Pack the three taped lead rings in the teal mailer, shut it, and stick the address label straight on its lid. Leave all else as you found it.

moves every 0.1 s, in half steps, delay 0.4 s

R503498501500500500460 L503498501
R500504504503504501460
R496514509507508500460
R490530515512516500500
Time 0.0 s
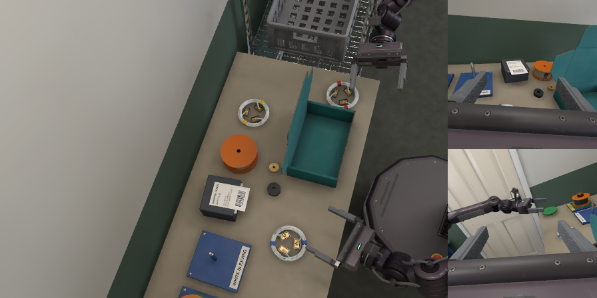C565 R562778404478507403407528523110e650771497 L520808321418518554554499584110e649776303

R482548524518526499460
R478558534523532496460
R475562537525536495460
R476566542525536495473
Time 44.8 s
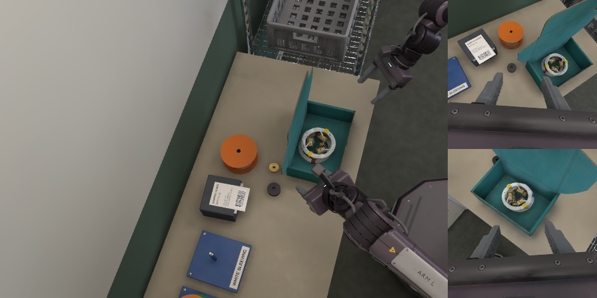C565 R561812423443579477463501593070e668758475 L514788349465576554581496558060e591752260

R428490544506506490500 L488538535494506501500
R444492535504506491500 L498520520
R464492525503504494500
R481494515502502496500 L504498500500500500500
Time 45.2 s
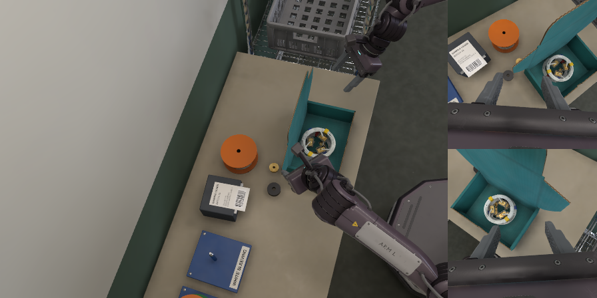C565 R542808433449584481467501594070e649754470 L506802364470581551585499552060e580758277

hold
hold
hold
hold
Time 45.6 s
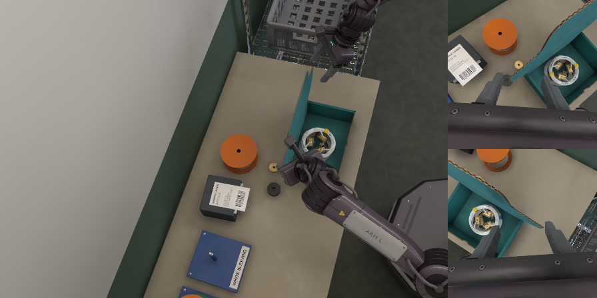C565 R528807441455588486470501596070e634747464 L504808369471582550587500550060e578760282

L503498501
hold
L504498500
R505498501
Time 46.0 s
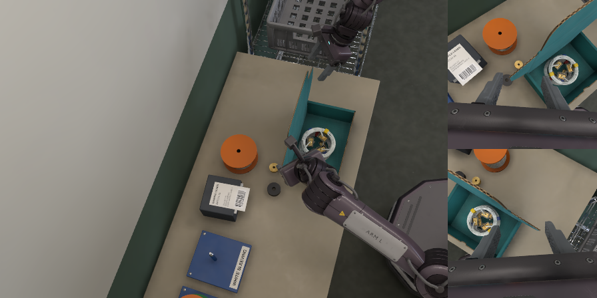C565 R527807442455588486471500596070e633746463 L504808369472582550587500550060e578760282

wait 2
R504498500
hold
Re495514487
Re496528477
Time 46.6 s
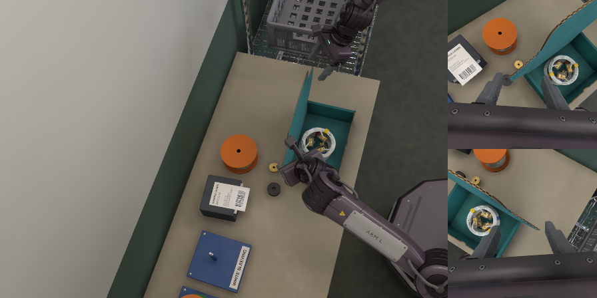C565 R527807442455588486471500596070e633746463 L504808369472582550587500550060e578760282

Re496534472
Re495532471
Re494530469
Re495528468
Re494528466
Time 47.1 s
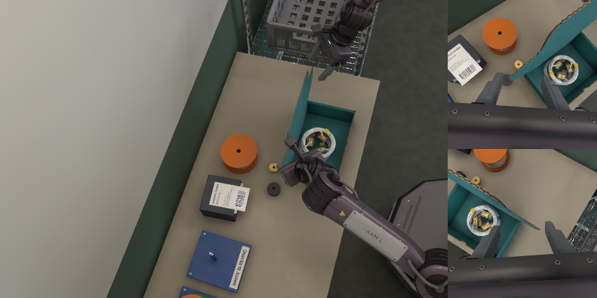C565 R528807442455588486471500596070e633750461 L504808369472582550587500550060e578760282

Re494526466
Re493524465
Re494518469
hold
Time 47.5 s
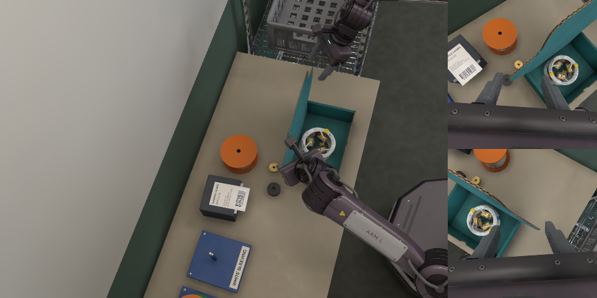C565 R528807442455588486471500596070e633757455 L504808369472582550587500550060e578760282

hold
hold
R497512499 L501510509
R488526495 L494524517
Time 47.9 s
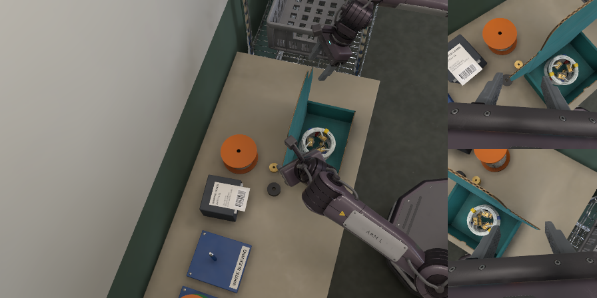C565 R528807442455588486471500596070e633763448 L504808369472582550587500550060e578760282

R480540493 L489538525
R475548493 L486546529
R481542495 L489540525
R490530494501502502460 L494528517500500500460
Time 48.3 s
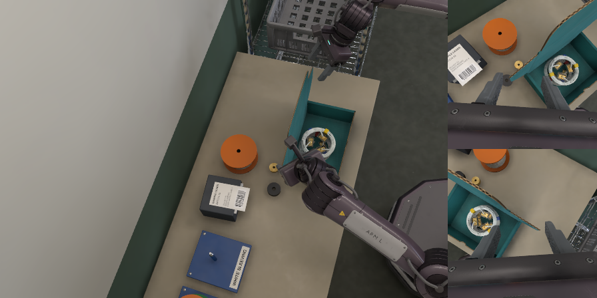C565 R527808442455588486471500596070e633763448 L504809369472582550587500550060e578760283

R504514491501504502460 L507512512501498502460
R517502486500506500460 L519500505501494502460
R524496482500508500500 L529496502500490500500e515516498
R526498481500512500460 L530496504500488500500
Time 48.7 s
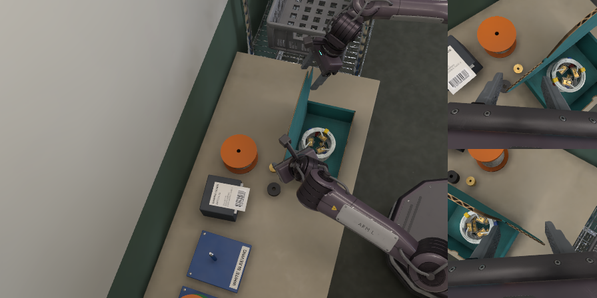C565 R522818440456589486471500596070e630762446 L500818375472582550587500550060e576763289

R519500485500516500460 L525500507500484500461
R510500490498520501472 L516500507500478500500
R504498491498526501500e508516482 L510500506500470500500
R500498493500534500500 L508500507500460500500
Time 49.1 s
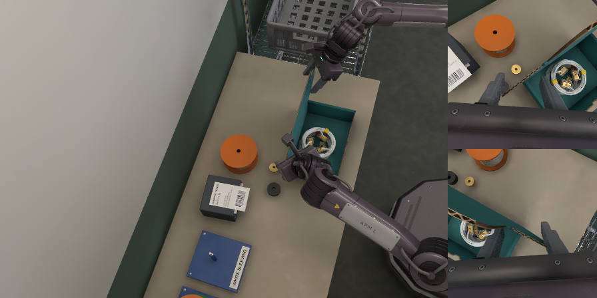C565 R523820437455588489475500597051e633765445 L503820376469582549585500553048e579765289

R502498492500540500500 L508500507500452500500
R502498492500544500500 L508498507498448501500
R501498490500542500500 L508498509498448501500
R499498491501536502500 L506498510500454500500
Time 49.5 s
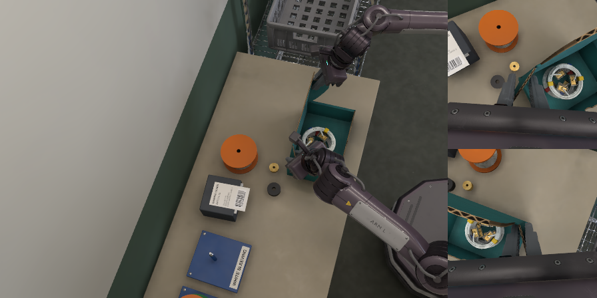C565 R526820435453588495490500600009e637770443 L507820377462582543575500567015e582768288

R500498493501520502500 L505498509500474500500
hold
hold
R503498501 L502498499
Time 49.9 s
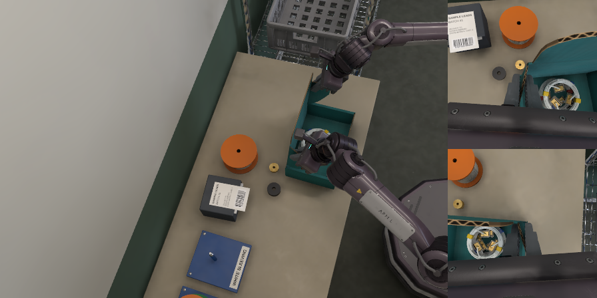C565 R526820434455589510522500598008e638772439 L508820378449582525545500590008e585772292

hold
L503498501
hold
hold
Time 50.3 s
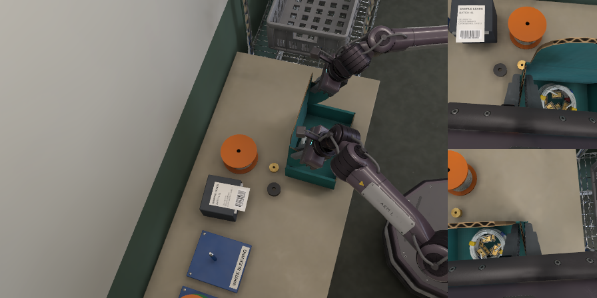C565 R526820433455588515530499595008e638772439 L508820379446582519534500594008e585773295

R503498498500500500497 L504498502500500500497
hold
L503498501
hold
R503498501500500500497
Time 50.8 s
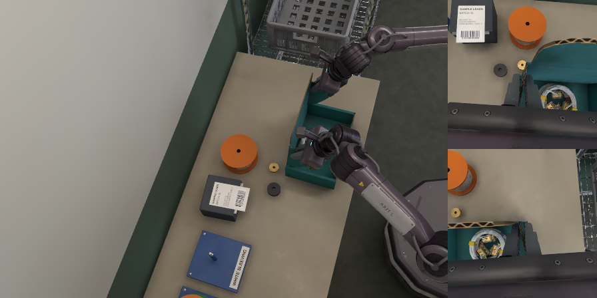C565 R526820433455588515530499595008e638773439 L508820379446582519534500594008e585773295

hold
R504498502501502502500 L503498498501498502500
R507500500501502506506 L507498496501496506497
R515500498504504514500 L514500496505496513500
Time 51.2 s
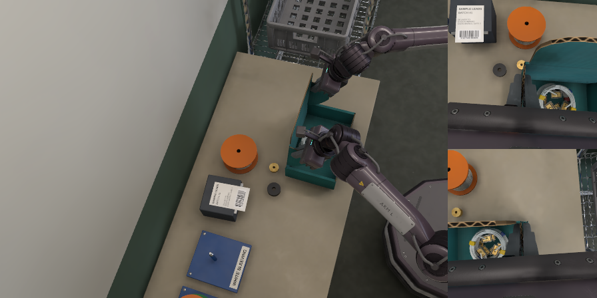C565 R526820433455588514530499595003e638773438 L508820379446582520534500594003e585773295

R522502494506506522500 L520502495508494521500
R527506491509508527500 L528504496511490526506
R529510490508508530500 L532508495512490528500
R530512487509506532500 L533510497511492531500
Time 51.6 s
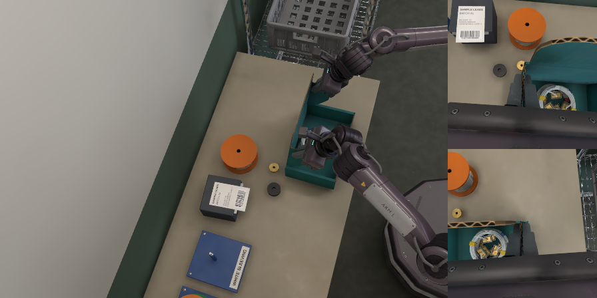C565 R526820433453587515530500595002e639773439 L509820379444580520533500594002e585773293

R527514487509504532500 L530512496511496531500
R529518486510500533500 L529516495512498532500
R531524486513498539500e508488521 L531520494512500537500
R532528488514496540500 L533524493511502542500
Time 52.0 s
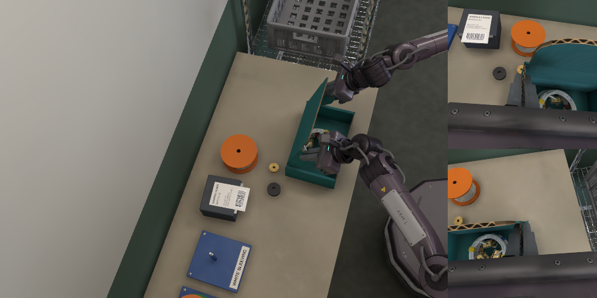C565 R532822431437574523536501593003e650775449 L514822378428565522527498596002e584766283

R531532489516496539500 L531526494511502542500
R527534491515498538500 L527528494510502541500
R524532493516498535500 L521526497509502539500
R518528494514498529500 L519522496507502533500e553550548
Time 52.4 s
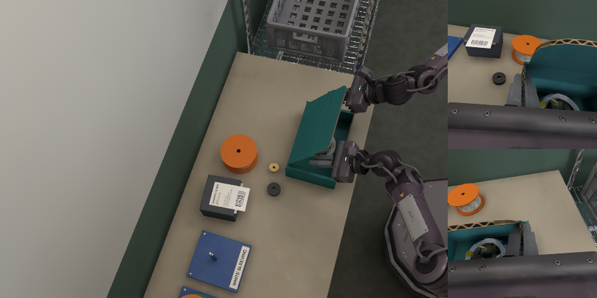C565 R538826428419551529536503593003e654771458 L521827375413541526527497596003e580764285

R511520496509498520500 L512516497506500522500e548538535
R507512496504500511500 L511510498504500514513e532524523
R505506497503500505500
hold
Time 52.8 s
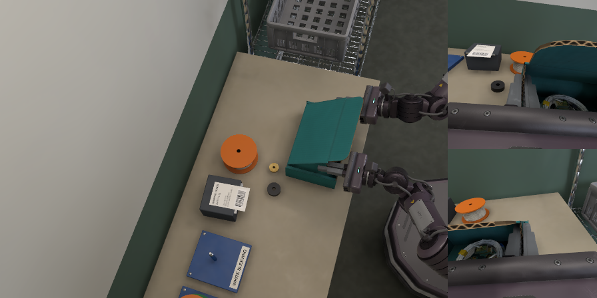C565 R544833427408522531533502595003e653775451 L526833374405511530530499595003e587775297

R501502497
hold
hold
L503500498
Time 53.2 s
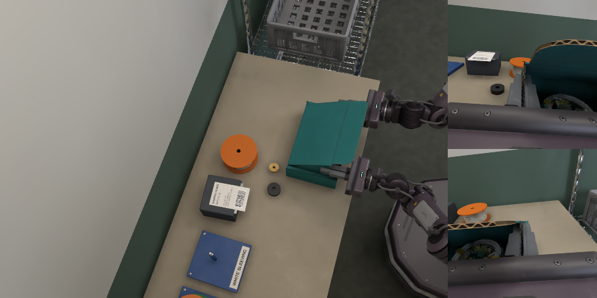C565 R545835427406513531532501595003e652779444 L527835373405502531531500595002e594781302

L511500496
L526498492e515506489
L539498487e526510481
L547498482500500500540e527510475
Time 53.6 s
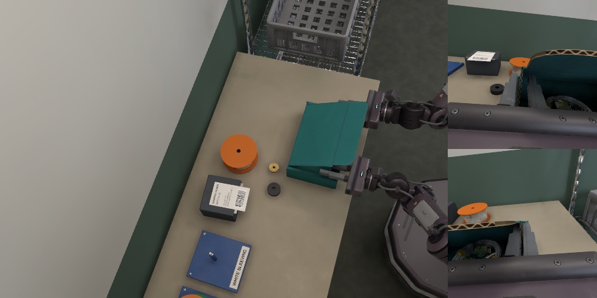C565 R545835426406513531532500595003e652779444 L527835374405502531531499595016e594781302

L545498478501502495540e523502464
L531496473499504487540e512490445
L498492457499506478540e493468416
L466486446501508469540e470442400
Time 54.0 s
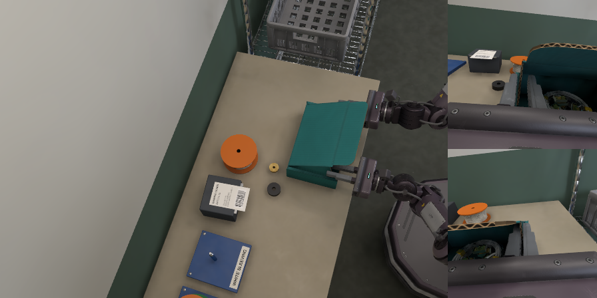C565 R545835426406513531532500595003e652779444 L534835371405502531531499595016e597782300

L441480442501510465529
L425474446498508464500
L420472461498508464500
L424470481501506465500
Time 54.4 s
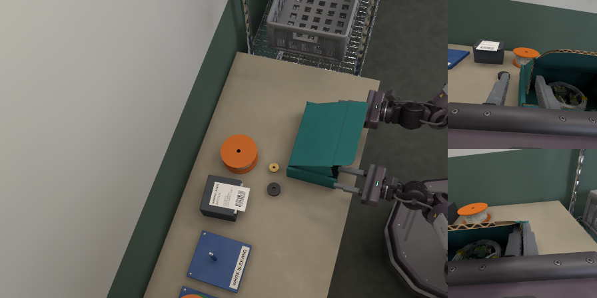C565 R545835426406513531532500595003e652779444 L537834364407515534533495594048e599779287

L440470512501504469500
L455472542500504472500
L469476574499504475500
L479482595499504475500
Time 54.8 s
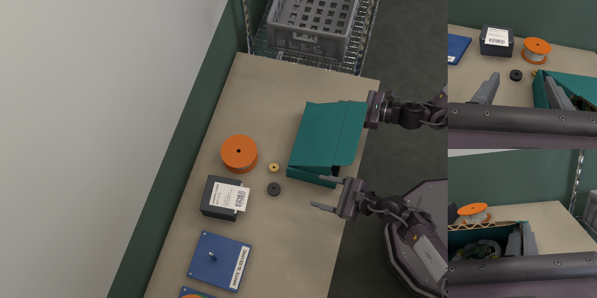C565 R545835426406513531532500595003e652779444 L520829353417539539536485592070e590759267

L489494605498504476500
L495504607493506476500
L497516606490508475500
L495524602487510473500
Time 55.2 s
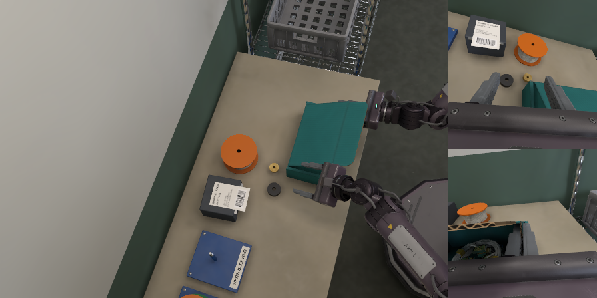C565 R545835426406513531532500595003e652779444 L510823365427555542535477591070e584752267

L497534599482514469500
L498538589479514468500
L505542564480514473500
L508544537484510479500
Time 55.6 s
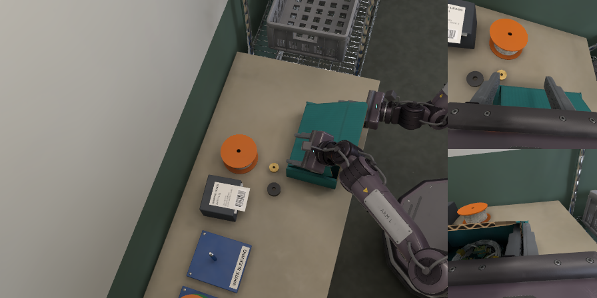C565 R545835426406513531532500595003e652779444 L507825388441569541534475591070e576759284

L504550511491506492500
L503554501
L502550496500500500500
L503538498
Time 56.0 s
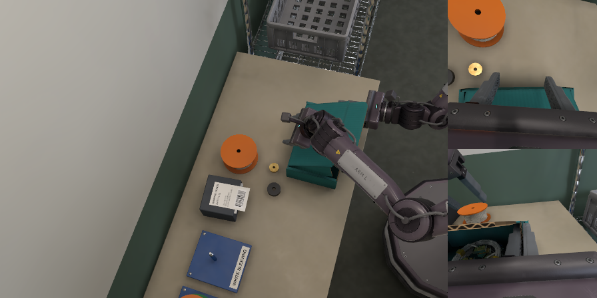C565 R545835426406513531532500595003e652779444 L506834406462585535539480590070e570761312

L503528498
L502522499
L502516499
L503510498
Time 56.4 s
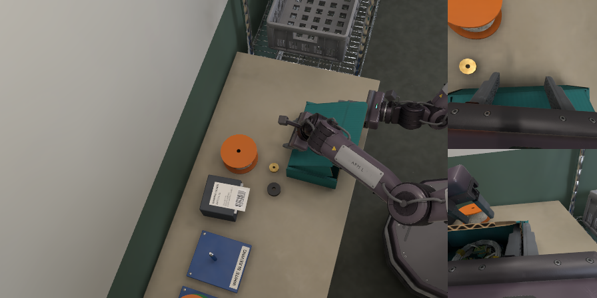C565 R545835426406513531532500595003e652779444 L506846406465587534540481590070e571761321

L503504498
hold
hold
R503500501499500498513
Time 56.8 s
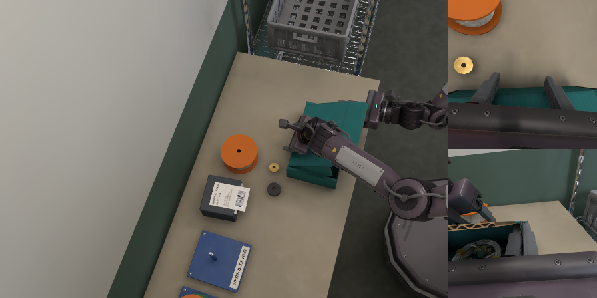C565 R545835426406513531532500595003e652779444 L506851407464587534540482590070e573762324

hold
hold
hold
hold
hold
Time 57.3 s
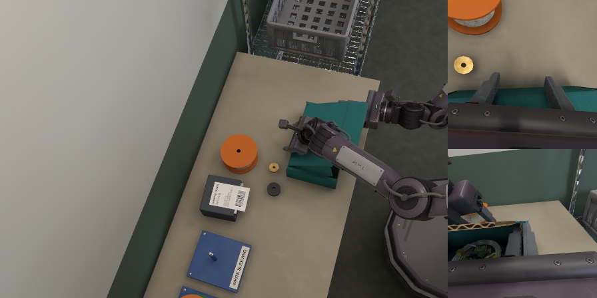C565 R545835426406513531531500595003e652779444 L506851406464587533540482590070e573763324

hold
R508496498
R516494495
R531494489
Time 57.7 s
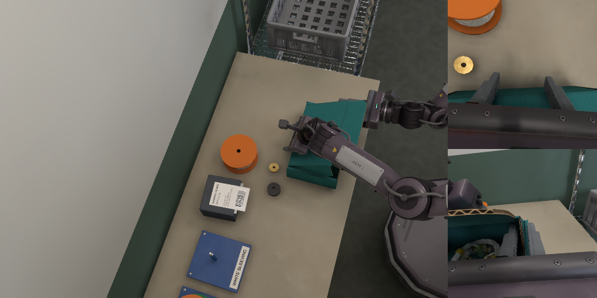C565 R545835426406514531531500595016e653779444 L506851406464587533540482590070e573763324

R544492484498500501484
R557490474497498495500
R566488466497496488500
R560488456496492477500
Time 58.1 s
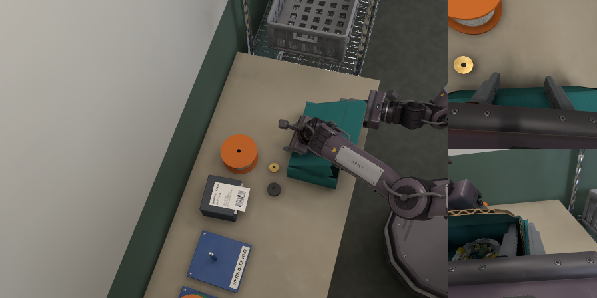C565 R546835426406514531532500595016e653779445 L506851406465587533540482590070e573762325

R542488445494488466500e512474544
R529484442493488460500e500472539
R523480440494488457500
R523470443494490457500
